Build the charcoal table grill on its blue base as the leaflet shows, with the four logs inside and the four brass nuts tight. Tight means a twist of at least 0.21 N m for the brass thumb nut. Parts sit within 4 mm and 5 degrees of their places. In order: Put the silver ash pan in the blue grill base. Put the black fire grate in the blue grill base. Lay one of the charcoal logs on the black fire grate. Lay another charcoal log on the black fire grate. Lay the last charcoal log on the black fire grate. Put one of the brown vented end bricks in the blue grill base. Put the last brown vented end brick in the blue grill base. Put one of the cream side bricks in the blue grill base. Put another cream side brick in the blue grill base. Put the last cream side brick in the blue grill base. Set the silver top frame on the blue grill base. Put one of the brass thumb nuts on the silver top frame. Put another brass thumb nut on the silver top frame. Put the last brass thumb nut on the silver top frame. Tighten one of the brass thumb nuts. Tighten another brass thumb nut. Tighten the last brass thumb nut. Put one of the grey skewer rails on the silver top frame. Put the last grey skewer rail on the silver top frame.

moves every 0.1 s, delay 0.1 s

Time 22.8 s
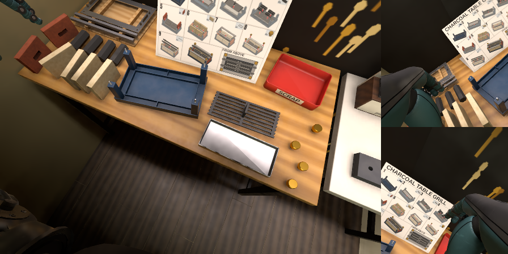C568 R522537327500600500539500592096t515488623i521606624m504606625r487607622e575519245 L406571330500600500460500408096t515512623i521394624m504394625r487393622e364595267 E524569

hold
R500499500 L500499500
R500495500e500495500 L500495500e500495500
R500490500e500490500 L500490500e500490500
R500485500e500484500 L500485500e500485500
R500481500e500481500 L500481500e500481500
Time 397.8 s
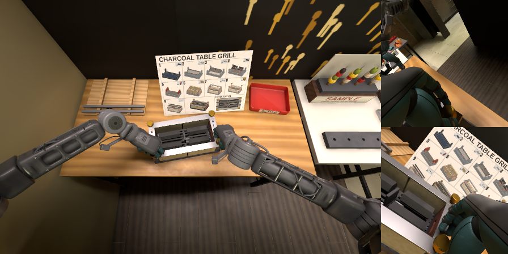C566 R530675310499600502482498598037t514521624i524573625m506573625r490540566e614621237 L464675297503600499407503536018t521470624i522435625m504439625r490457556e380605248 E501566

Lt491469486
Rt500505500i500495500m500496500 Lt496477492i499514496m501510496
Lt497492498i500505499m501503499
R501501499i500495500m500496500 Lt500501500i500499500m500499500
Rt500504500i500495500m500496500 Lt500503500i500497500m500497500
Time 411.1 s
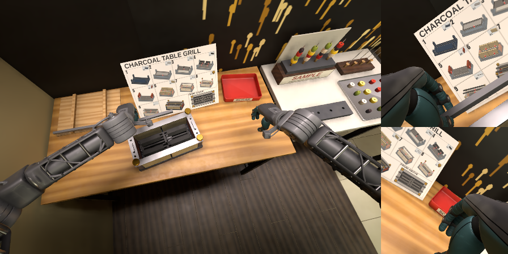C566 R568659324500600499483501599036t515521625i524572625m507572625r490541566e632603232 L453664328499600505533505406007t515464624i524443625m507442625r490458556e387615247 E501566

L554506489500497500500e537521517
L547512490500497500500e535519513
L531515493e525513507
L515515497
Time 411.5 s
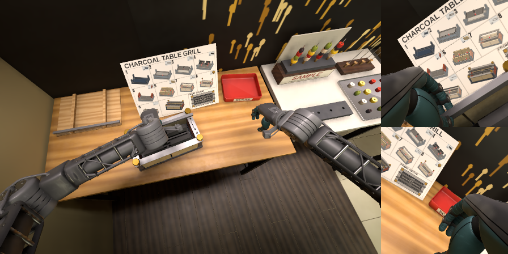C566 R565662324500600499483501599036t515521625i524572625m507572625r490541566e629606231 L467671324499600505537505407007t515464624i524443625m507442625r490458556e396625251 E501566

L504509500
L501503500
hold
hold
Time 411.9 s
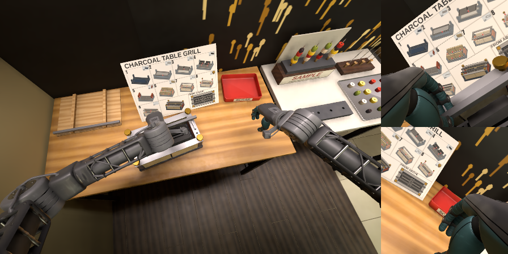C566 R565662324500600500483500599036t515521625i524572625m507572625r490541566e629606231 L469675323499600505537505407007t515464624i524443625m507442625r490458556e399627251 E501566

L499505500499499500500
L499511500499498500500
L499514500
L500512500
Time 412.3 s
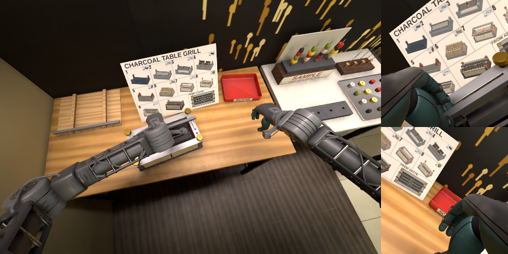C566 R565662324500600499483501599036t515521625i524572625m507572625r490541566e629606231 L469679323499600504539504408007t516464624i524443625m507442625r490458556e400628250 E501566

L500507500
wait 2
L500500500t503485495i498508497m499507497r500499499
Lt501495499i499503499m500502499r500500499
L500500501t500501500i500499500m500499500r500501500
Lt500503500i500497500m500497500r500501501
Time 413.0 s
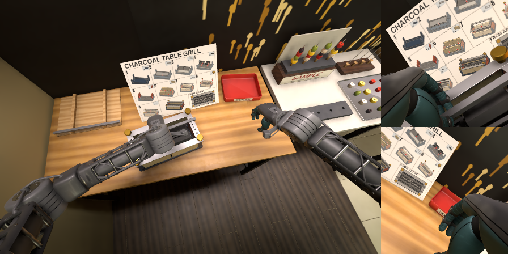C566 R565662324500600500483500599036t515521625i524572625m507572625r490541566e629606231 L469681323499600504539504408008t515466624i524443625m506442625r490457556e400629250 E501566

Lt500504500i500495500m500495500r500500501
Lt500504500i500494500m500495500r500501504
Lr500501505
Lt500501500r500502506
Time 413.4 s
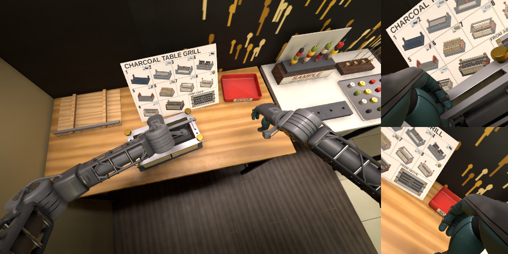C566 R565662324500600500483500599036t515521625i524572625m507572625r490541566e629607231 L469681323499600504539504408019t515470624i524437625m506437625r490459559e400629250 E501566

Lr500501505
Lr500500504
L499499500
L498493500
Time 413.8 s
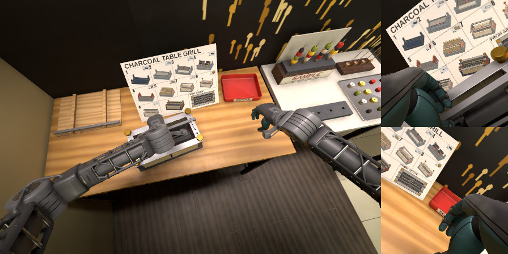C566 R565662324500600500483500599036t515521625i524572625m507572625r490541566e629607231 L469681323499600504539504408020t515471624i524436625m506436625r490460565e400629250 E501566

L495486500r500500501
L483479502500501500500
L469476504500502500500e472482497
L455480507500503500500
